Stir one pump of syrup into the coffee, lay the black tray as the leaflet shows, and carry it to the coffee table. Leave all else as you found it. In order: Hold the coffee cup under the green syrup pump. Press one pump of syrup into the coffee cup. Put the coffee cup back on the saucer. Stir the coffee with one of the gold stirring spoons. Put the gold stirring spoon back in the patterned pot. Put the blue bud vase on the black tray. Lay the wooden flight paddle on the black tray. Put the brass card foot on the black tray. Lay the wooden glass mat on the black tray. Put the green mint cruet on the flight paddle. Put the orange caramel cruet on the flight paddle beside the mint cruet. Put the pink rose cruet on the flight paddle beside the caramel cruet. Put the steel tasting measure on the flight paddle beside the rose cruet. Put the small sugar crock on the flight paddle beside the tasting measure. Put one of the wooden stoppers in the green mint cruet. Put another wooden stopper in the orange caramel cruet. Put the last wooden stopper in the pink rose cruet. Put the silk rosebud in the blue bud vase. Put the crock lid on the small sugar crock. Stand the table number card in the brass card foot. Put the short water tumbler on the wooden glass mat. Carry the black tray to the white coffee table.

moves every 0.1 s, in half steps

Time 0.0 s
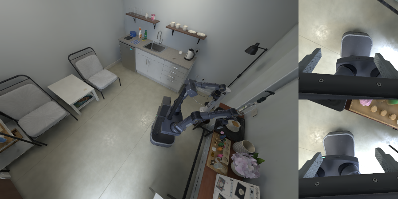C552 R708741366500600500484500401110e635708367 L723742448500600500484500401110e660712486

R498498499 L498498499
R498494499 L498494499
R498486499e500486500 L498484501e500486500
R498472501e498470499 L496472501e499470502
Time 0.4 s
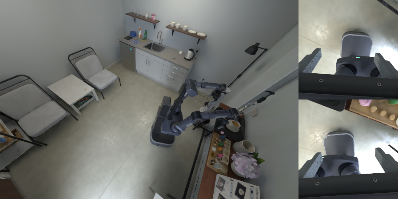C552 R709739366500600500484500401110e635707367 L723740448500600500484500401110e661711485

R496458501e500460500 L496460499e500460500
R496448501e503460503 L498450499e503458497
R498446499e505458503 L498444499e505458495
R498452499e503458503 L498452501e503458497
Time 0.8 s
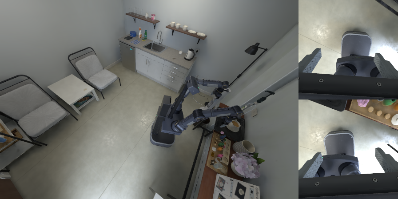C552 R708729366500600500484500401110e635699367 L723731448500600500484500401110e661702485

R498456499e502458501 L498456501e501458498
R498458501e502458501 L498458499e500458500
R498458501e500458500 L498458499e502458501
R498460499e500458500 L498460499e500458500
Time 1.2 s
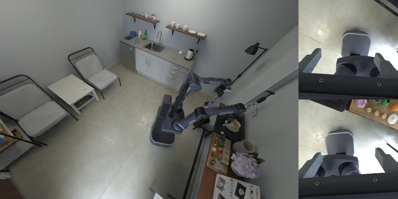C552 R709719366500600500484500401110e635690367 L723721448500600500484500401110e661693485

R498458499e500458500 L498458501e500458500
R498456499e502458501 L498454499e500458500
R498456501e500458500 L498456499e500458500
R496462501e500458500 L498462499e500460500
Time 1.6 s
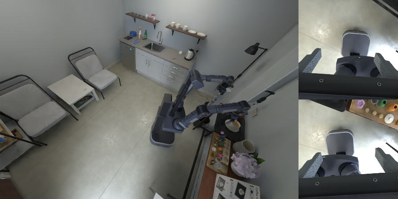C552 R709710366500600500484500401110e636680367 L723712448500600500484500401110e661684485

R496468499e496458499 L498468501e497458503
R498478499e496468499 L496478501e497468503
hold
hold
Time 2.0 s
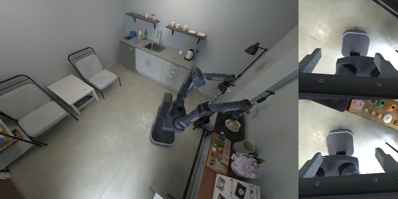C552 R709707366500600500484500401110e635674367 L723708448500600500484500401110e660677486

hold
hold
R492494498501494490500 L494490507499498487500
R489492495502490478500 L491482512500494475500
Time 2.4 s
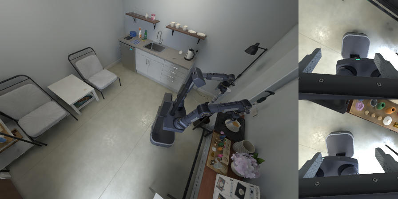C552 R708706366505600500487501401110e633674366 L723707449506600500485501401110e659677487

R483488495504488470500 L485476517500492467500
R485488494504486470500 L487476517499490465500
R489488495504484470500 L489476518499490465500
R491488496504484468500 L491474520499490465500
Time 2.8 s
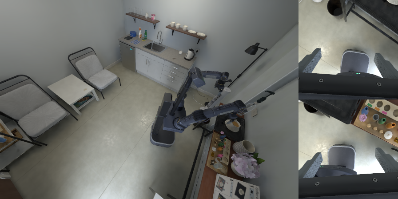C552 R706704365524597504496505400110e620676351 L721703452528596500492503400110e647677496

R489486495504484468500 L489472520501492465500
R485486496504486468500 L487472519501492465500
R485486496504486470500 L487474519499490465500
R486484496504486470500 L487472519499490465500
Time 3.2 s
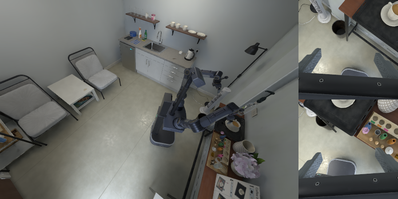C552 R703701364547587511511507401110e612684333 L718697457554584503501503400110e638679505

R486484496502486468500 L486470521499492465500
R486486496502484468500e479552430 L486472521500492467500
R485486496504484470500e483554438 L486472521500490467500
R486484496504486470500e483554444 L487472519499490465500
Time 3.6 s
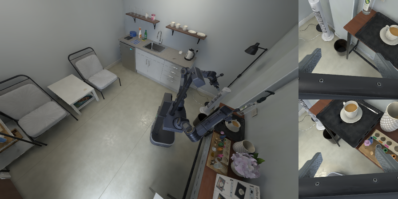C552 R701698363565574519523505403110e607695318 L716691461573567508508502400110e630683512

R486484496504486470500 L487472519500492467500
R484484498504486470500 L487474517499492471500
R484486498503486472500 L493486511500496484500
R488488499503488474500
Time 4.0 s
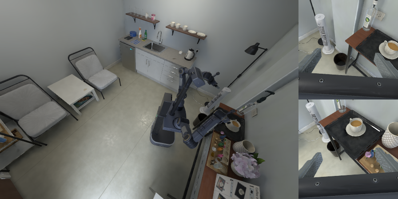C552 R698695362577557528534501406110e603706308 L714687464584554511513500401110e625686517

R494492498502492486500
R498496499 L500500500
hold
hold
hold
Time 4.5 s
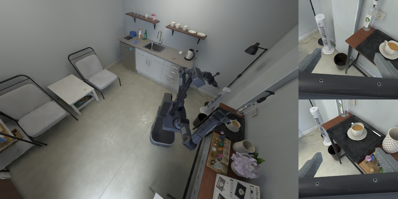C552 R697695362578555530536500407110e602709306 L714687464583554511513500401110e625686517

hold
hold
L497498503
hold
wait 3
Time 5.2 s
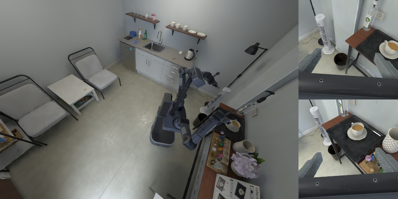C552 R697695362578555530536500407110e602709306 L714686464583554511513500401110e625687517

B504503496
B512508490
B522514484
R507500504500500500500 B530520477
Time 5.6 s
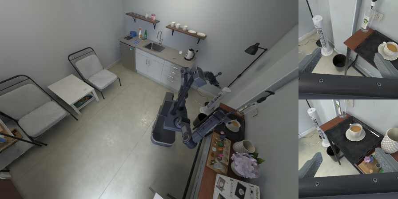C552 R701694362579554527533500405110e604709309 L721686463584554508509500400110e632687519

B538525470
L505502503 B544528466
B549531462
B554534458
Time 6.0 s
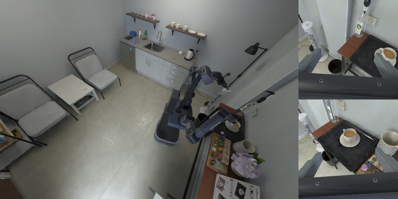C552 R716695362582554519522500403110e613710318 L747686461584554499498500400110e662687525

B556535456
R501500502 B559536454
B557536456
B555535457
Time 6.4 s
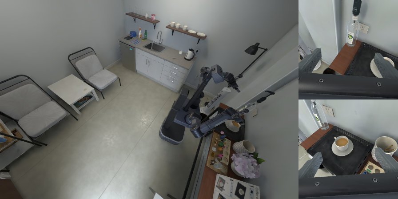C552 R734695359584554508509500400110e626710330 L779687453583554488485500401110e702686528

B552533460
B547530463
B542526467
B536523472
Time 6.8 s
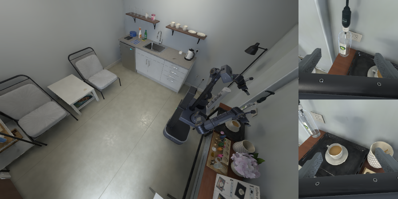C552 R748695356584554499498500400110e637710339 L802687444581554479475500403110e736686527

B527517479
B519512485
B509506493
hold
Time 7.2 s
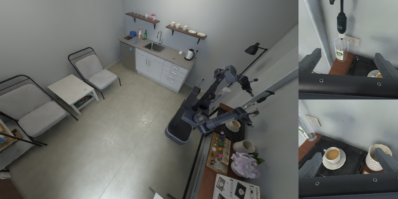C552 R753695354584554495495500400110e643710342 L810687440580554476471500404110e750687525

hold
hold
hold
hold
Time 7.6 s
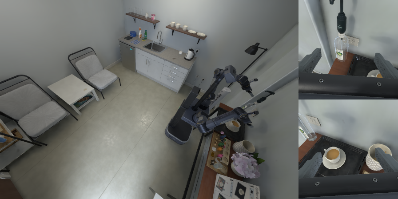C552 R753695354584554496495500400110e643710342 L810687440581554476471500404110e750686525

hold
hold
R498492501501500513500 L516490508499508498460
R495484503502500525500 L535482517499518498460
R496478507502500533500 L549474525497528497460
